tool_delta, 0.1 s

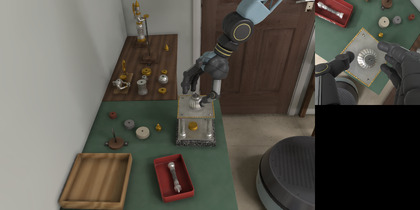R 99 595 795, -47 88 -8, -50 -20 84, 72, tips 0 -43 176, 30 30 177, 0 52 178, -30 46 178. Camera 808, -5 62 78, 100 8 0

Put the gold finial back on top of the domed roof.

R512505464500500500510t500495500i500515501m500504500r500501500
